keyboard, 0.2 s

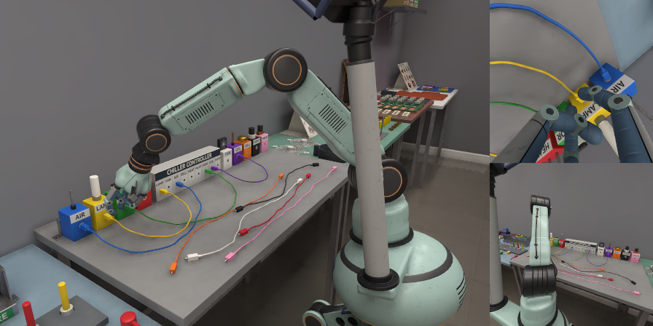R -333 455 873, -45 88 12, -85 -47 24, 28, tips 0 28 103, 17 9 146, -17 9 147. Base. Camera 1354, 0 34 94, 100 -1 0

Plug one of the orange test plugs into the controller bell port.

> d13 r1 s10 q8 l1
